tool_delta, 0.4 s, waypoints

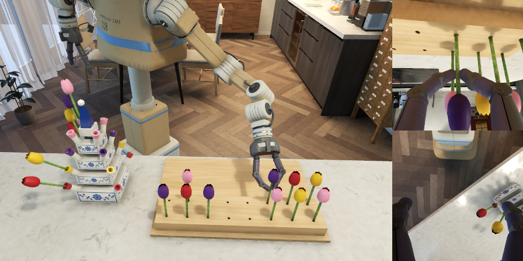R -440 374 962, 0 100 0, 73 0 -69, 126, tips 0 -74 146, 0 74 147. L 221 594 555, 10 67 -73, 99 0 13, 2, tips 0 10 146, 0 -9 146. Base. Camera 714, 0 57 82, 100 0 0

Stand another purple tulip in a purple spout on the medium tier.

R500500500500500500500 L453488467500500500498t500495498i500507498 B500500500
